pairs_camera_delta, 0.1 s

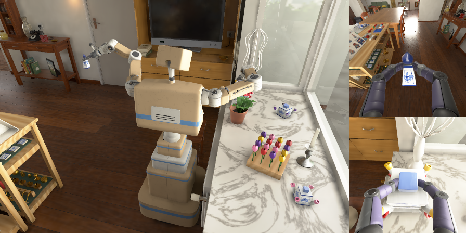R 584 -301 1992, 22 11 97, 96 14 -24, 33, tips 0 -24 146, 0 26 146. L -735 -474 1925, -86 24 44, 25 -56 79, 16, tips 0 17 145, 0 -15 146. Base. Camera 1110, -2 -83 -56

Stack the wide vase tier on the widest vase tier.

R: position x=+0 y=-1 z=-1 rotation rx=-0.1 ry=+0.0 rz=+0.0 grip=-15 thumb thumb_x=+0 thumb_y=+24 thumb_z=-9 index index_x=+0 index_y=-34 index_z=-15 | L: position x=+0 y=+0 z=+0 rotation rx=+0.1 ry=+0.0 rz=+0.0 grip=-15 thumb thumb_x=+0 thumb_y=-21 thumb_z=-9 index index_x=+0 index_y=+31 index_z=-17 | base forward=+0 left=+0 turn_left=+0.0
